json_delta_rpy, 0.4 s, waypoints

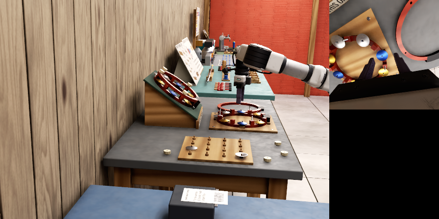R 600 -317 84, 0 -1 -100, -29 -96 1, 54. Base. Camera 798 1612 490, 8 -97 -23, -100 -9 1

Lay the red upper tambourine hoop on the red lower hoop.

{"arm": {"position": {"x": 34.1, "y": -67.9, "z": 6.1}, "rotation": {"roll": 0.3, "pitch": -0.3, "yaw": -25.5}}, "base": {"forward": -0.1, "left": 0.0, "turn_left": 0.0}}
